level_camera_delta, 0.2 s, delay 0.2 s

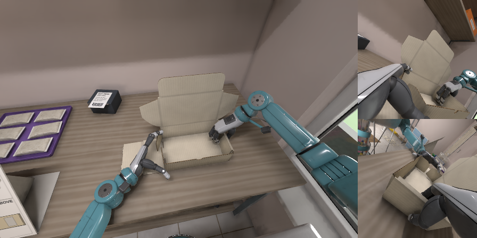R 175 531 361, 0 100 0, -100 0 -9, 13, tips 15 30 124, 22 56 125, 4 59 124. L -41 488 277, 97 14 22, 19 19 -96, 96, tips 15 36 107, 21 -130 107, 7 -131 108. Base. Head -11 48. Camera 558, 0 74 67, 100 0 0

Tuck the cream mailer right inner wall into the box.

R500500500500500500499t500500500i500498499m500500500 L496503503498500499500t500486511i500518513m498517513 B500500500 E500500
